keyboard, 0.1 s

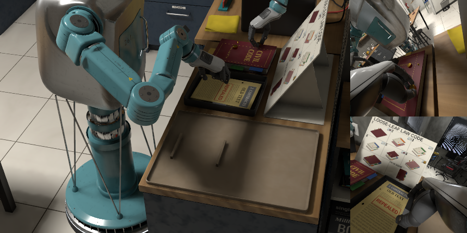R 76 1040 1470, 12 94 30, 93 0 -36, 37, tips 15 11 124, 15 82 126, 6 43 74. L 257 1096 1776, 0 100 -1, 92 0 39, 10, tips 16 -35 123, 23 -61 125, 6 -59 124. Base. Camera 1143, -3 63 78, 100 5 0

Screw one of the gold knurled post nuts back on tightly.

R> x1 L> s1 e12 x10
